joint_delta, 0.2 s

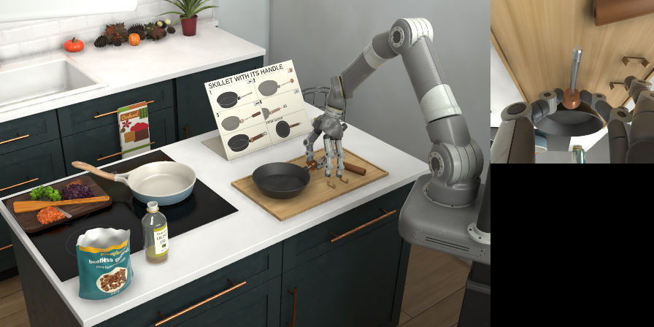R joints 46 42 9 97 6 56 138, 555 -267 971, 17 34 -93, -89 45 0, 24, tips 0 -26 175, 30 94 176, 0 21 178, -30 95 176. Torso joints 845. Base. Camera -103 1642 2099, 38 -78 -49, -90 -44 0

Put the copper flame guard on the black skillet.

R492499504507506489510485t500512496i500500500m500480492r500500500
